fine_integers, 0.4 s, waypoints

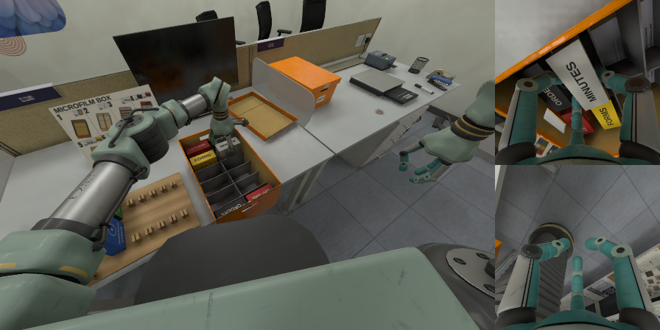R 291 -545 230, -2 1 -100, -86 -50 1, 28, tips 0 -22 147, 19 11 147, -19 11 147. L 621 -7 112, 1 1 -100, -93 -38 -1, 47, tips 0 39 147, 24 -14 145, -23 -15 145. Base. Head -10 52. Camera 100 -16 628, 60 -10 -79, -17 -98 0
29125,-54464,22963,27226,-15669,-337,2821,0,-2212,14681,1915,1094,14657,-1920,1102,14658,62105,-688,11167,-25943,17460,-80,4692,0,3937,14680,2366,-1419,14512,-2320,-1462,14523,0,0,0,-1738,9081

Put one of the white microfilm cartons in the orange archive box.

29119,-54474,22958,27228,-15670,-338,2820,0,-2155,14681,1923,1101,14653,-1953,1120,14664,62118,-703,9560,-25938,17465,-120,3143,0,2046,14109,2231,-250,14315,-2204,-347,14307,2,-4,-1,-1742,9076
